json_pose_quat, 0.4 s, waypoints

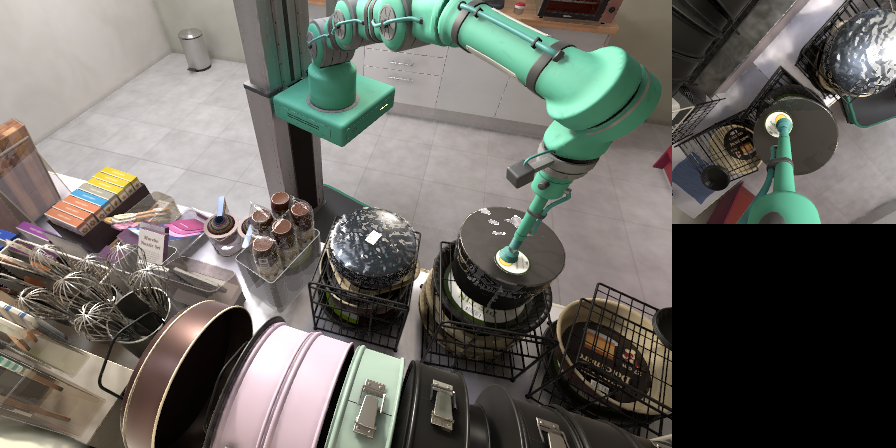R 736 -336 1027, 3 -1 -100, -97 24 -3, 0. Camera 717 -809 1544, -41 50 -76, 79 62 -1
{"arm": {"position": [0.736, -0.336, 1.027], "rotation": [0.006, -0.615, 0.789, -0.014], "gripper": 0.000}}

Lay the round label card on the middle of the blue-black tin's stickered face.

{"arm": {"position": [0.705, -0.337, 1.050], "rotation": [0.003, -0.613, 0.790, -0.020]}}
